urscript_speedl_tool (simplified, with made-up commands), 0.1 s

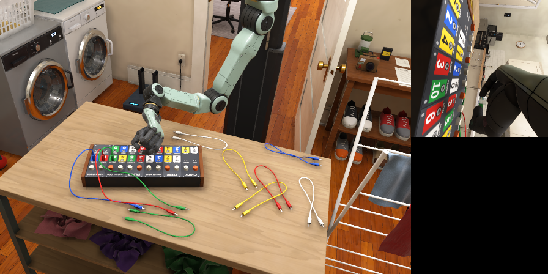R -196 882 1052, -55 51 -66, 70 -15 -70, 12, tips 22 34 129, 23 79 130, 8 52 89, -14 48 80. Base. Camera 993, 4 60 80, 100 -6 0

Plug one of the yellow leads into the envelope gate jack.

speedl(in_tool([0.083, 0.147, -0.024, 0.34, 0.89, 0.59]), a=5)
rq_move(226)
set_thumb([0.000, 0.000, 0.000])
set_index([0.000, 0.000, 0.000])
set_middle([0.000, 0.000, 0.000])
set_ring([0.000, 0.000, 0.000])
set_base([0.000, 0.000, 0.00])
